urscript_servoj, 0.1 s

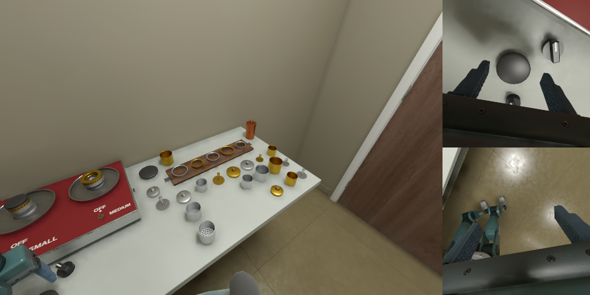R joints 132 77 -101 105 -72 116 -148, 358 -401 384, 0 0 -100, 0 -100 0, 110. L joints 54 114 -95 130 -105 52 73, 184 459 65, 0 0 -100, 80 -60 0, 78. Torso joints 475. Base. Camera 115 9 567, 79 8 -60, 11 -99 0
servoj([2.3002, 1.3388, -1.7681, 1.8401, -1.2563, 2.0160, -2.5831]) # right
rq_move(0) # right
servoj([0.9478, 1.9961, -1.6646, 2.2661, -1.8331, 0.9076, 1.2777]) # left
rq_move(73) # left
set_torso([0.475])
set_base([0.000, 0.000, 0.0000])

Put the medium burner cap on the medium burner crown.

servoj([2.2999, 1.3396, -1.7684, 1.8407, -1.2567, 2.0150, -2.5834]) # right
servoj([0.9232, 1.9745, -1.7242, 2.2907, -1.9300, 0.8545, 1.3473]) # left
set_base([0.000, 0.000, -0.0001])
